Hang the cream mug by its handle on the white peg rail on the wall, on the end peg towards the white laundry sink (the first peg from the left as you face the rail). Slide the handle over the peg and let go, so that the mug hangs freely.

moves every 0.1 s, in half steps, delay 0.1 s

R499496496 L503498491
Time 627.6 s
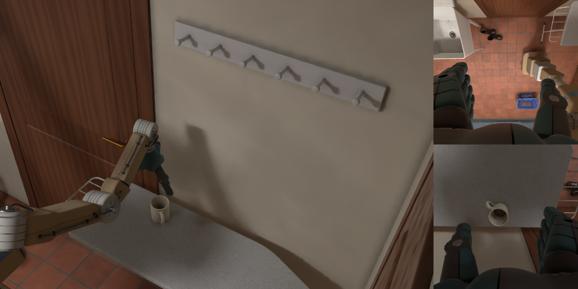C541 R447841587500600500412500548156t500404681i543593684m514593684r486593684l457593684e417799513 L225725629500600500587500451156t500597680i543407683m514407683r486407683l457407683e229689550

R501502496502504498500 L501498492
R501508496503510491500
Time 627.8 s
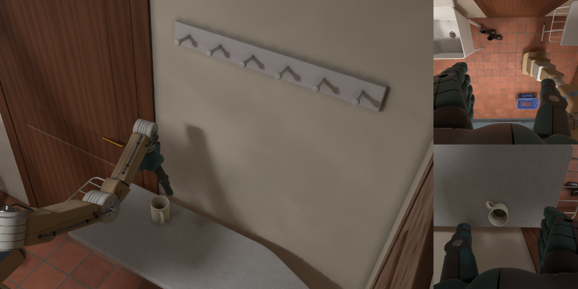C541 R447841588501600501413500549156t500404681i543593684m514593684r486593684l457593684e417799512 L225725629500600500587500451156t500597680i543407683m514407683r486407683l457407683e229689550

R499516496506516485500
R498518498509522480500
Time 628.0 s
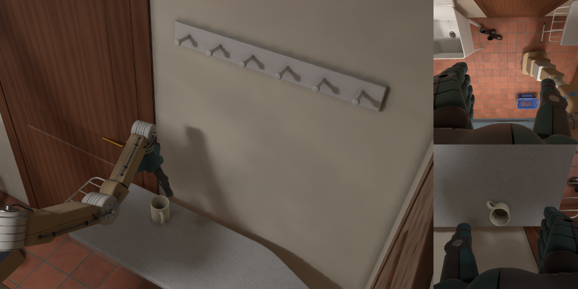C541 R447843588506600502416504555156t500404681i543593684m514593684r486593684l457593684e415802511 L225725629500600500587500451156t500597680i543407683m514407683r486407683l457407683e229689550

R497520496511526480500
R495520497513526480500
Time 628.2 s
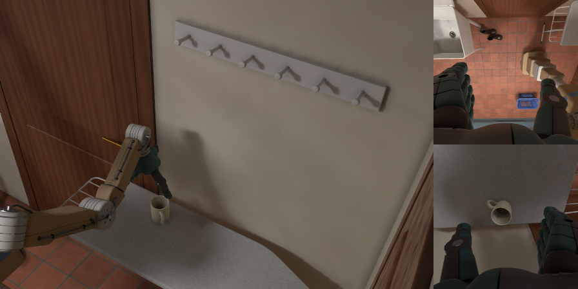C541 R447845588512599505421507561156t500404681i543593684m514593684r486593684l457593684e413805510 L225725629500600500587500451156t500597680i543407683m514407683r486407683l457407683e229689550

R495520497513524480500
R495518497515524479500
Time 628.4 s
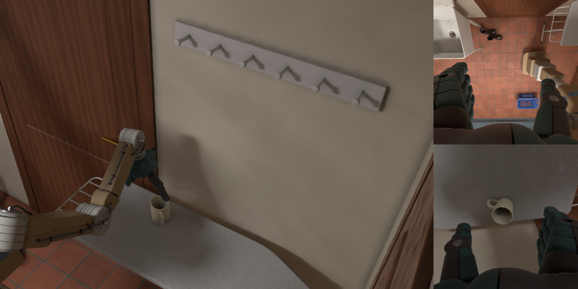C541 R446848588523597509430510571156t500404681i543593684m514593684r486593684l457593684e407813507 L225725629500600500587500451156t500597680i543407683m514407683r486407683l457407683e229689550

R495516495517524481500
R494516491517524481500
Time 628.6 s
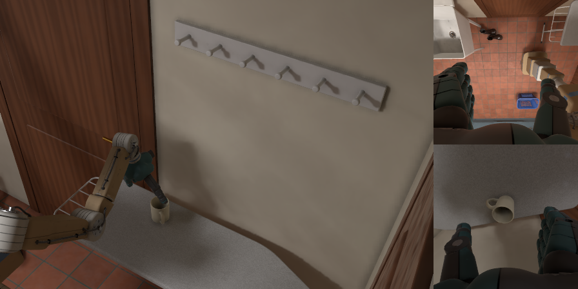C541 R446850588531594512438510578156t500404681i543593684m514593684r486593684l457593684e402817505 L225725629500600500587500451156t500597680i543407683m514407683r486407683l457407683e229689550

R494516489517526481500
R494516487517524481500
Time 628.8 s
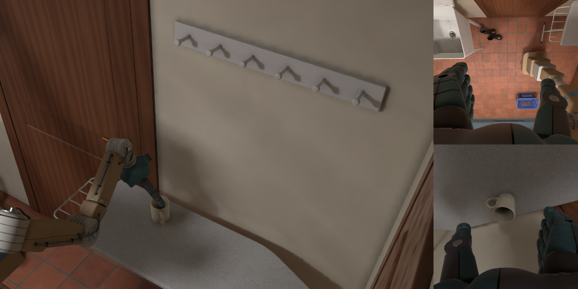C541 R446852587539591515447509584156t500404681i543593684m514593684r486593684l457593684e397822503 L225725629500600500587500451156t500597680i543407683m514407683r486407683l457407683e229689550

R493518483517524481500
R493518481517524481500
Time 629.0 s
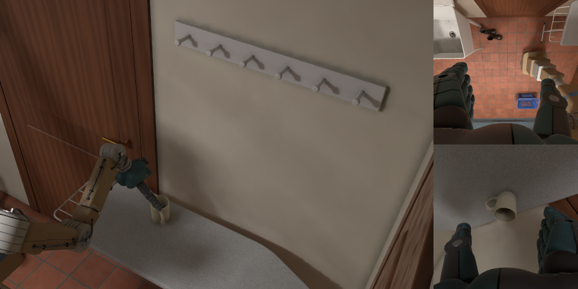C541 R445854586545588516454507588156t500404681i543593684m514593684r486593684l457593684e394824501 L225725629500600500587500451156t500597680i543407683m514407683r486407683l457407683e229689550

R493518481516522483500
R493518481514518484500
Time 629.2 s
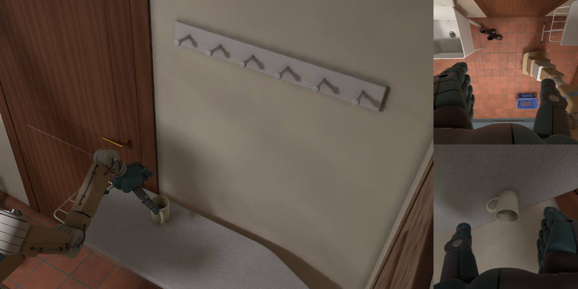C541 R444856584554583518465503593156t500404681i543593684m514593684r486593684l457593684e384829497 L225725629500600500587500451156t500597680i543407683m514407683r486407683l457407683e229689551

R495514483510514486500
R495510485507510491500
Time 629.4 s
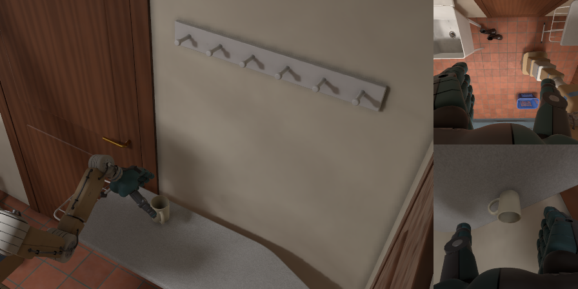C541 R444858582559579518470501595156t500404681i543593684m514593684r486593684l457593684e379831495 L225725629500600500587500451156t500597680i543407683m514407683r486407683l457407683e229689551

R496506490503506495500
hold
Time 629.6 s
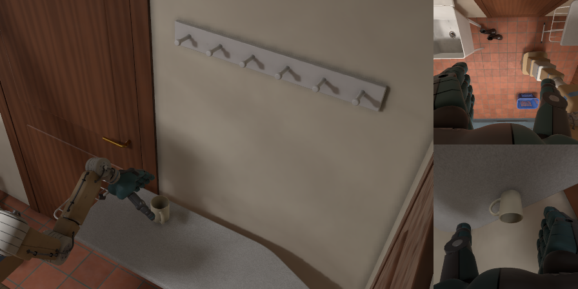C541 R443859581561577517473500596156t500404681i543593684m514593684r486593684l457593684e377832494 L225725629500600500587500451156t500597680i543407683m514407683r486407683l457407683e229689551

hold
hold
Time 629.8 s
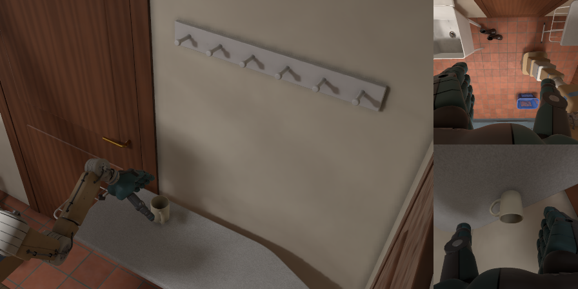C541 R443859581561577517473500596156t500404681i543593684m514593684r486593684l457593684e377832494 L225725629500600500587500451156t500597680i543407683m514407683r486407683l457407683e229689551

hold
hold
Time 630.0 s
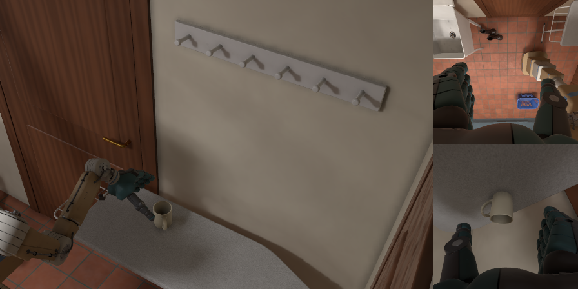C541 R443859581561577517473500596156t500404681i543593684m514593684r486593684l457593684e377832494 L225725629500600500587500451156t500597680i543407683m514407683r486407683l457407683e229689551

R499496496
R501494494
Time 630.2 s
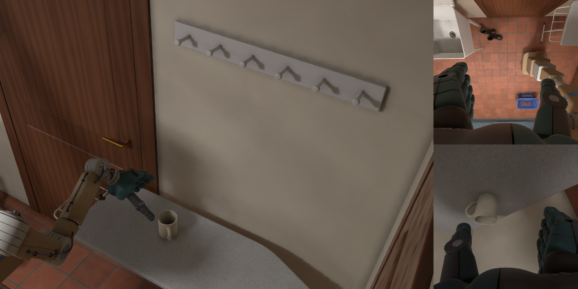C541 R443859581561577517473500596156t500404681i543593684m514593684r486593684l457593684e377832494 L225725629500600500587500451156t500597680i543407683m514407683r486407683l457407683e229689551

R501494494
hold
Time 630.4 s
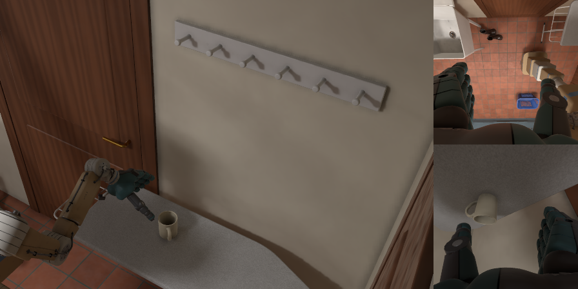C541 R443859581561577517473500596156t500404681i543593684m514593684r486593684l457593684e377832494 L225725629500600500587500451156t500597680i543407683m514407683r486407683l457407683e229689551

hold
R510506486
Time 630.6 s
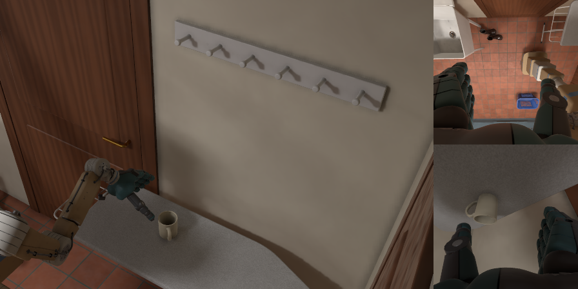C541 R443859581561577517473500596156t500404681i543593684m514593684r486593684l457593684e377832494 L225725629500600500587500451156t500597680i543407683m514407683r486407683l457407683e229689551

R521514476500502498500
R533526466500504498500
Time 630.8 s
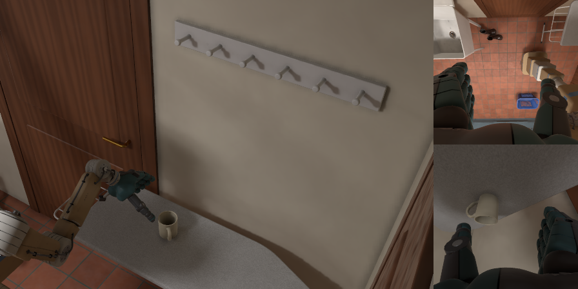C541 R445860579561577517473501596156t500404681i543593684m514593684r486593684l457593684e377833493 L225725629500600500587500451156t500597680i543407683m514407683r486407683l457407683e229689551

R540532459502506500500 L503496491
R544538456502506500500
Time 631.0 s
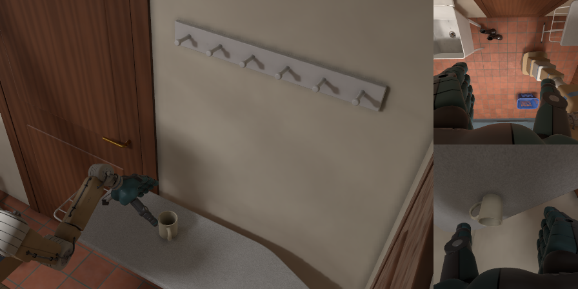C541 R450865575562577515476500597156t500404681i543593684m514593684r486593684l457593684e380835489 L225725629500600500587500451156t500597680i543407683m514407683r486407683l457407683e229689551

R546538458500506500500
R546540460500506500500
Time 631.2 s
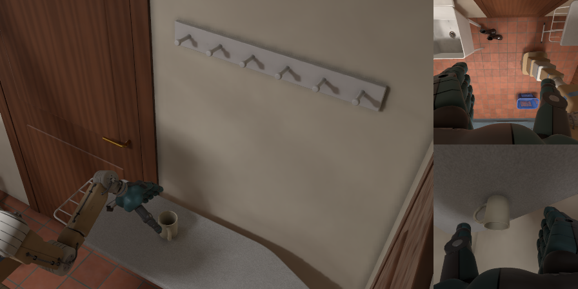C541 R455869570563577514478500598156t500404681i543593684m514593684r486593684l457593684e383836485 L225725629500600500587500451156t500597680i543407683m514407683r486407683l457407683e230689551

R543542463502506498500t500502500i500498500m500498500r500498500l500498500
R536538470t500504500i500495500m500495500r500495500l500495500
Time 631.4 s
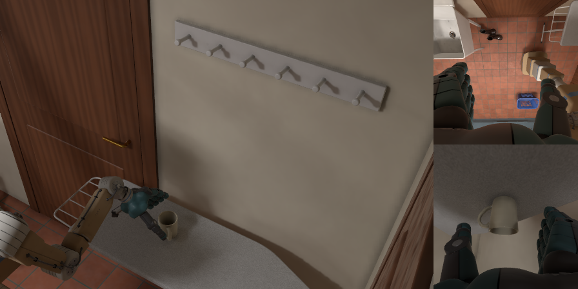C541 R460874566563576513480500598156t500404681i543593684m514593684r486593684l457593684e386837482 L225725629500600500587500451156t500597680i543407683m514407683r486407683l457407683e230689551

R531532477500502500500t500504500
R524522486t500504500i500496500m500496500r500496500l500496500
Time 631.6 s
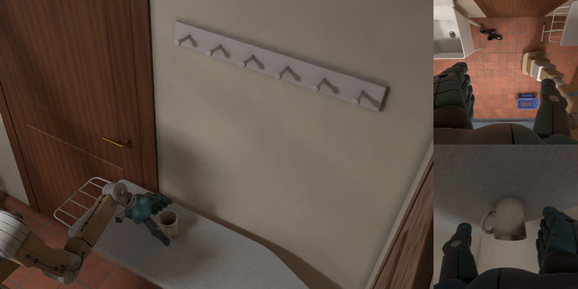C541 R463878564564576512481500598156t500407681i543589684m514589684r486589684l457589684e389837480 L225725629500600500587500451156t500597680i543407683m514407683r486407683l457407683e230689551

R515516492t500504500i500496500m500496500r500496500l500496500
R507506495t500501500i500500499m500500499r500500499l500500499
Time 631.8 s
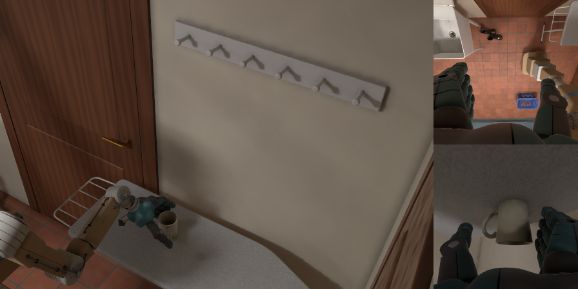C541 R465880564563576512481500598151t500410681i543587684m514587684r486587684l457587684e390837479 L225725629500600500587500451156t500597680i543407683m514407683r486407683l457407683e230689551

Rt500507502i500498501m500498501r500498501l500498501
Rt500500499i500501500m500501500r500501500l500501500
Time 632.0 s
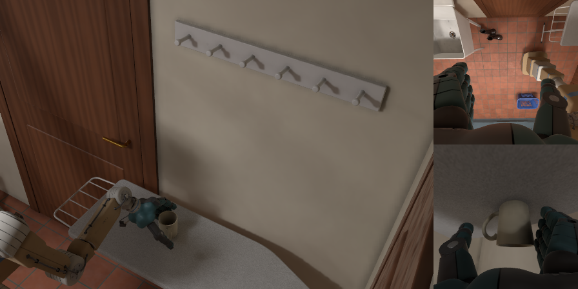C541 R465881563563576512481500598148t500412682i543586684m514586684r486586684l457586684e390837479 L225725629500600500587500451156t500597680i543407683m514407683r486407683l457407683e230689551

Rt500505502i500497501m500497501r500497501l500497501
Rt500499498i500499499m500499499r500499499l500499499
R502500498500502500500t500500499i500501500m500501500r500501500l500501500
R504502497t500505501i500499500m500499500r500499500l500499500
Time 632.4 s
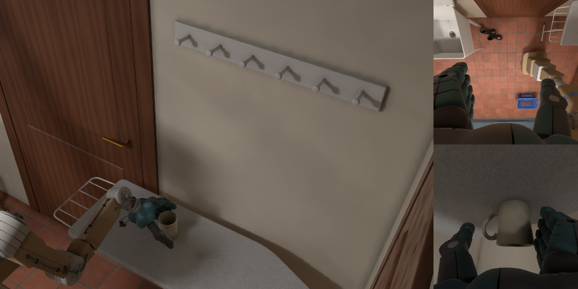C541 R465881563563576512481500598146t500413682i543585684m514585684r486585684l457585684e390837479 L225725629500600500587500451156t500597680i543407683m514407683r486407683l457407683e230689551

Rt500502499i500496500m500496500r500496500l500496500
Rt500507500i500490500m500490500r500490500l500490500
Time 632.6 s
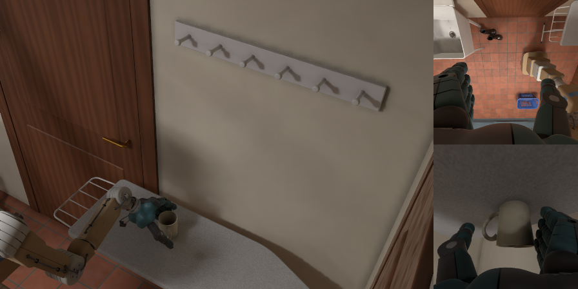C541 R465881563564576511482500598145t500414681i543585684m514585684r486585684l457585684e390837480 L225725629500600500587500451156t500597680i543407683m514407683r486407683l457407683e230689551

Rt500509499i500489500m500489500r500489500l500489500
Rt500510499i500490499m500490499r500490499l500490499
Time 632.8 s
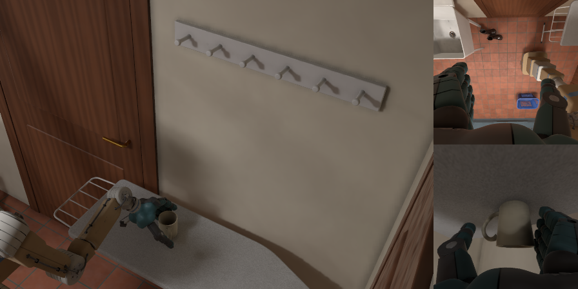C541 R466881563564576511482500598136t500417681i543579684m514579684r486579684l457579684e390837480 L225725629500600500587500451156t500597680i543407683m514407683r486407683l457407683e230689551

Rt500509499i500490499m500490499r500490499l500490499
Rt500510499i500489499m500489499r500489499l500489499
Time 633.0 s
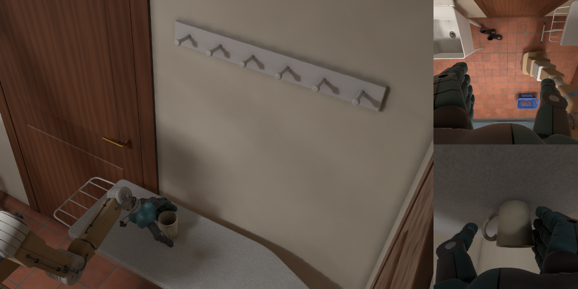C541 R465881563564576511482500598123t500423681i543572684m514572684r486572684l457572684e390837480 L225725629500600500587500451156t500597680i543407683m514407683r486407683l457407683e230689551

Rt500511500i500488500m500488500r500488500l500488500
Rt500511499i500494500m500498500r500499500l500494500
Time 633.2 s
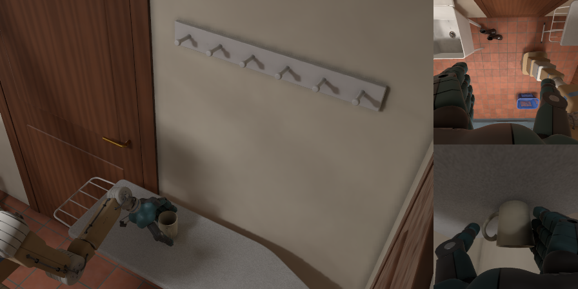C541 R465881563564576511482500598112t500428681i543566683m514566683r486566683l457566683e390837480 L225725629500600500587500451156t500597680i543407683m514407683r486407683l457407683e230689551

Rt500499500i500494500m500502500l500494500
Rt500499500i500494500r500503500l500494500
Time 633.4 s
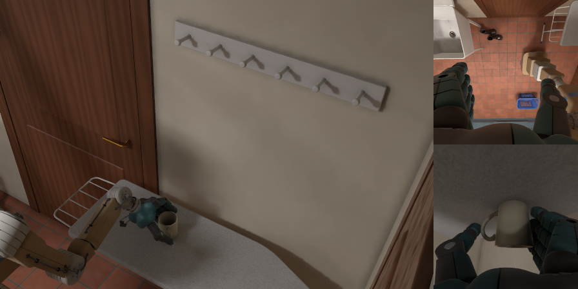C541 R465881564564576511482500598109t500430680i543565683m514565683r486565683l457565683e390837480 L225725629500600500587500451156t500597680i543407683m514407683r486407683l457407683e230689551

Ri500494500l500494500
hold
hold
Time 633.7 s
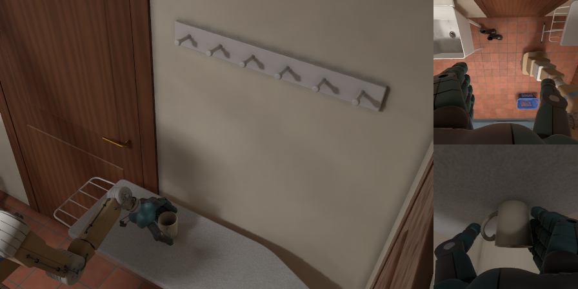C541 R465881563564576511482500598108t500429680i543564683m514564683r486564683l457564683e390837480 L225725629500600500587500451156t500597680i543407683m514407683r486407683l457407683e229689551

hold
Rt500502500i500499500m500499500r500499500l500499500
Rt500510501i500495501m500495501r500495501l500495501
Rt500520501i500491501m500491501r500491501l500491501
R502496498t500525501i500489501m500489501r500489501l500489501
R502486498i500490500l500490500
R502474500t500525500i500489500m500489500r500489500l500489500
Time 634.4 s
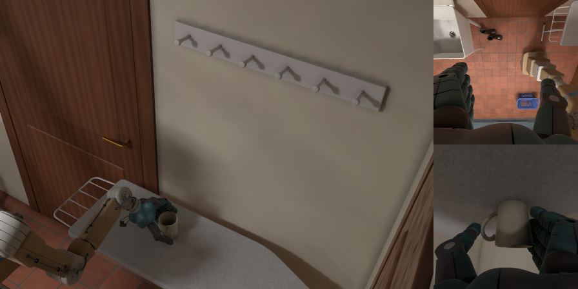C541 R466881563563576511482500598107t500430680i543563684m514563684r486563684l457563684e390837480 L225725629500600500587500451156t500597680i543407683m514407683r486407683l457407683e230689551

R502456502
R502442500
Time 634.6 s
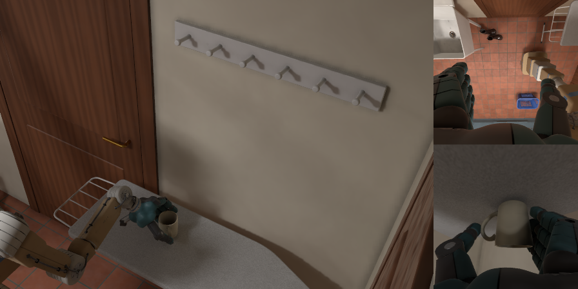C541 R466878564563576511482500598106t500430680i543563684m514563684r486563684l457563684e391837480 L225725629500600500587500451156t500597680i543407683m514407683r486407683l457407683e230689551

R500434498
R499436496
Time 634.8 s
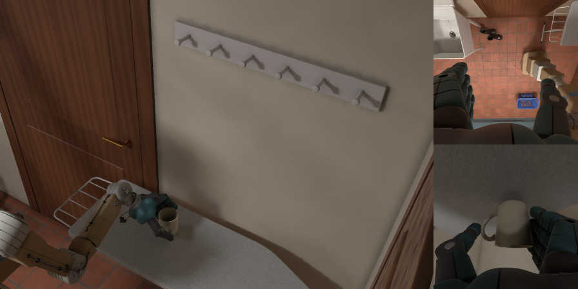C541 R466872564564576512482500598106t500431680i543563684m514563684r486563684l457563684e392836481 L225725629500600500587500451156t500597680i543407683m514407683r486407683l457407683e229689551

R499446496
R499456496
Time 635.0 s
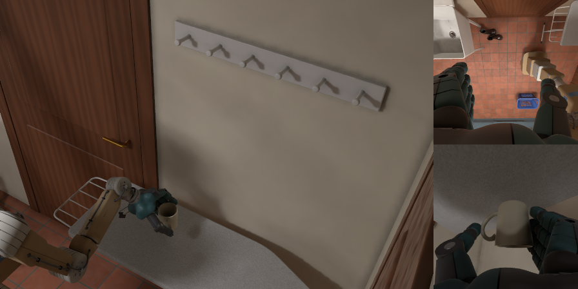C541 R466865564563576512482500598106t500431680i543563684m514563684r486563684l457563684e393836481 L225725629500600500587500451156t500597680i543407683m514407683r486407683l457407683e229689551

R499474496
hold
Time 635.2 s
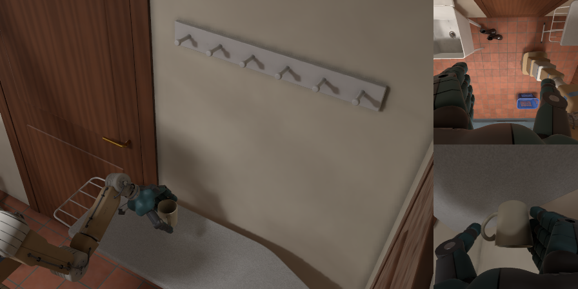C541 R465861564563576512482500598106t500431680i543563684m514563684r486563684l457563684e394835482 L225725629500600500587500451156t500597680i543407683m514407683r486407683l457407683e229689551

hold
hold
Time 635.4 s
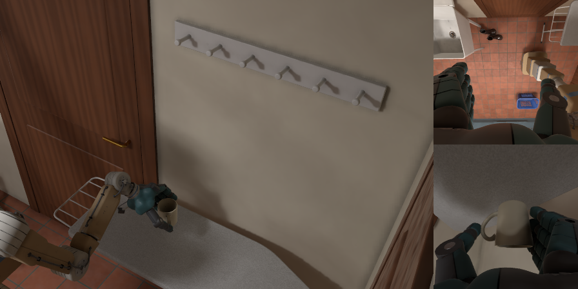C541 R465861564563576511482500598106t500431680i543563684m514563684r486563684l457563684e394835482 L225725629500600500587500451156t500597680i543407683m514407683r486407683l457407683e229689551

R501468506495494497500
R502440514491486491500
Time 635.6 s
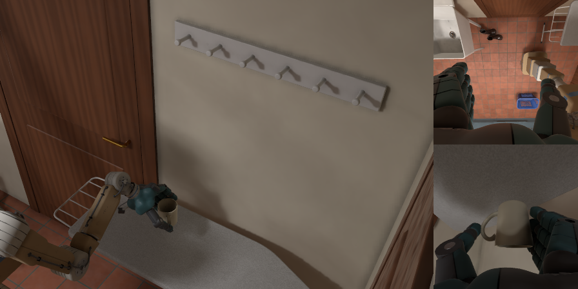C541 R466860564564576511480502598106t500431680i543563684m514563684r486563684l457563684e394835483 L225725629500600500587500451156t500597680i543407683m514407683r486407683l457407683e229689551

R504414522486482486500
R504404524481478485500
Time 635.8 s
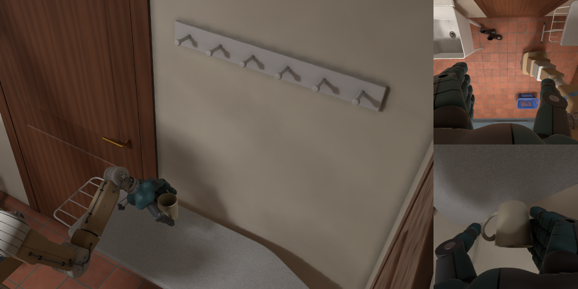C541 R466851567567573512474509596106t500431680i543563684m514563684r486563684l457563684e394833486 L225725629500600500587500451156t500597680i543407683m514407683r486407683l457407683e229689551

R504394528479478483500
R504394526477480483500
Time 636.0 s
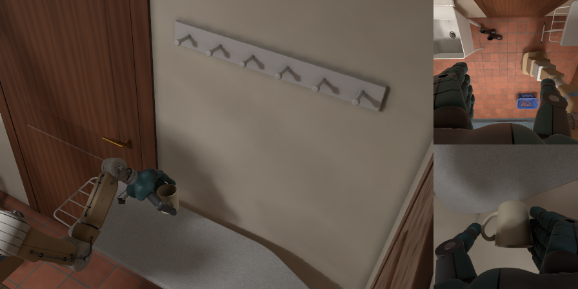C541 R466840570570570512466518592106t500431680i543563684m514563684r486563684l457563684e395830491 L225725629500600500587500451156t500597680i543407683m514407683r486407683l457407683e229689551

R504392526477480483500
R504396524479480485500
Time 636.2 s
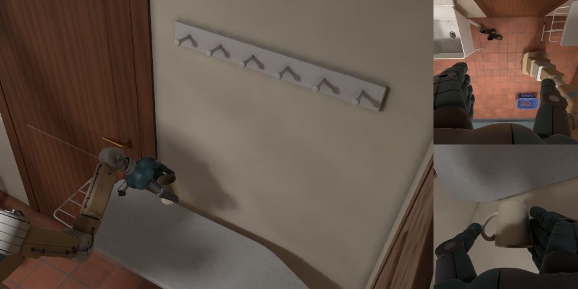C541 R467828573574567511460529587106t500431680i543563684m514563684r486563684l457563684e396826497 L225725629500600500587500451156t500597680i543407683m514407683r486407683l457407683e229689551

R502396524479480485500
R502394524479480483500
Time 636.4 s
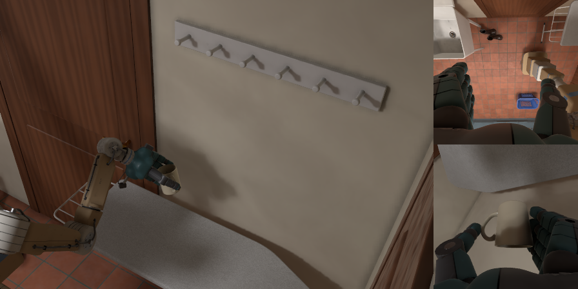C541 R467817576576563512455538581106t500431680i543563684m514563684r486563684l457563684e398822502 L225725629500600500587500451156t500597680i543407683m514407683r486407683l457407683e229689550

R500394524479482483500
R500394524479484485500
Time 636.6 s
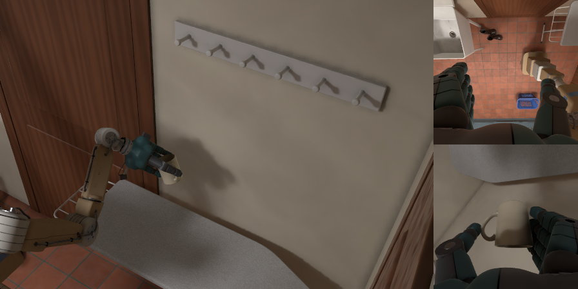C541 R467806579579559513452548574106t500431680i543563684m514563684r486563684l457563684e399817507 L225725629500600500587500451156t500597680i543407683m514407683r486407683l457407683e229689550

R500394524479484485500
R500396522479484485500
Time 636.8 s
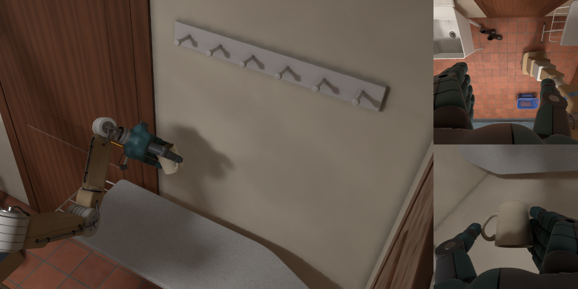C541 R467794583582556513451556566106t500431680i543563684m514563684r486563684l457563684e400811512 L225725629500600500587500451156t500597680i543407683m514407683r486407683l457407683e229689550

R500394522479484485500
R499394520481484485500
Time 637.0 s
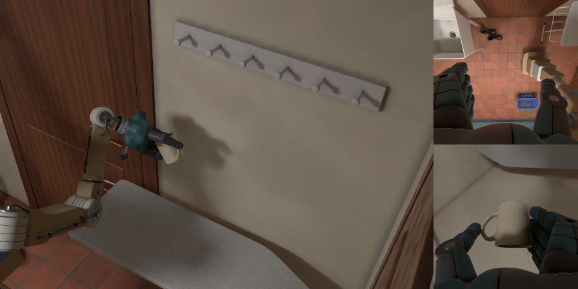C541 R467786585583554513450563560106t500431680i543563684m514563684r486563684l457563684e401808515 L225725629500600500587500451156t500597680i543407683m514407683r486407683l457407683e229689550

R497396521481484485500
R497394521481484483500
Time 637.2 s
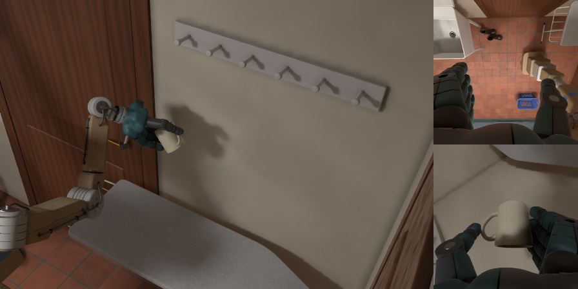C541 R467772588586549515451572549106t500431680i543563684m514563684r486563684l457563684e403799521 L225725629500600500587500451156t500597680i543407683m514407683r486407683l457407683e229689550

R497392521481486485500
R497394519483486484500
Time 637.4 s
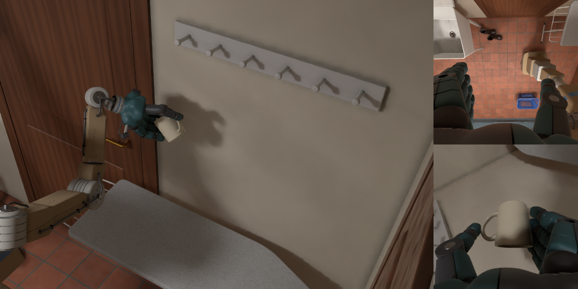C541 R467760591588545516453578541106t500431680i543563684m514563684r486563684l457563684e404791525 L225725629500600500587500451156t500597680i543407683m514407683r486407683l457407683e229689550

R495394517483486484500
R494396515483486484500
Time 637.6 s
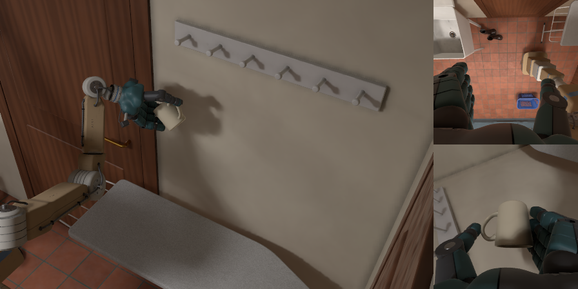C541 R466749594589541517455583533106t500431680i543563684m514563684r486563684l457563684e404784528 L225725629500600500587500451156t500597680i543407683m514407683r486407683l457407683e229689550

R494392515483486484500
R494392513483486484500
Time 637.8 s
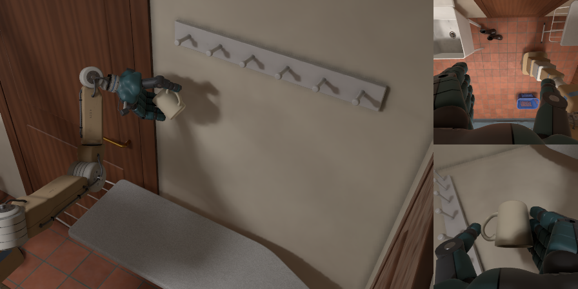C541 R465737596591537519459588524106t500431680i543563684m514563684r486563684l457563684e404777530 L225725629500600500587500451156t500597680i543407683m514407683r486407683l457407683e229689550

R492392511483486484500
R491396508485488484500
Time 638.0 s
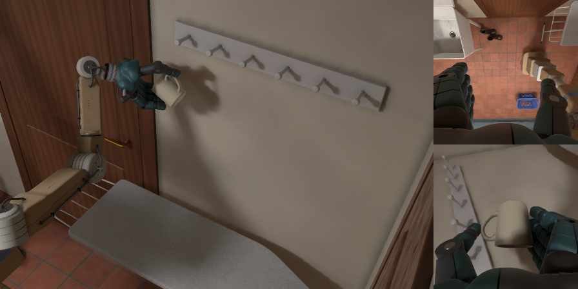C541 R464726598592533522463591516106t500431680i543563684m514563684r486563684l457563684e405768532 L225725629500600500587500451156t500597680i543407683m514407683r486407683l457407683e229689550

R493406505488490486500
R494420503490490487500
